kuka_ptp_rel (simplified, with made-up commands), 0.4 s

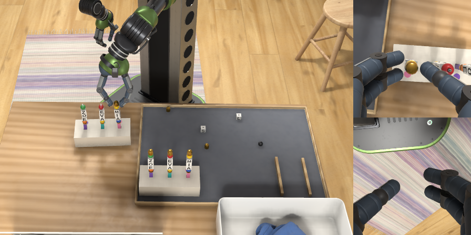R joints -20 -12 37 14 -63 10, 73 -199 641, 0 -1 -100, 100 0 0, 27, tips 0 -23 145, 12 22 147, -12 22 147. L joints 19 1 95 32 -62 97, 564 357 984, 31 28 -91, 66 -75 0, 19, tips 0 18 146, 12 -18 146, -12 -17 147. Torso joints 819. Base. Camera 1330 1181 2102, -54 -42 -73, -63 78 2

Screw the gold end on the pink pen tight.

R: GRIP(27.2)
L: PTP_REL {A1 -0.07, A2 0.17, A3 -0.22, A4 -0.03, A5 0.07, A6 0.04}
L: GRIP(3.9)
L: SET_thumb({thumb_x 0.0, thumb_y -5.5, thumb_z 0.0})
L: SET_index({index_x 0.0, index_y 4.9, index_z 0.5})
L: SET_middle({middle_x 0.0, middle_y 4.5, middle_z 0.0})
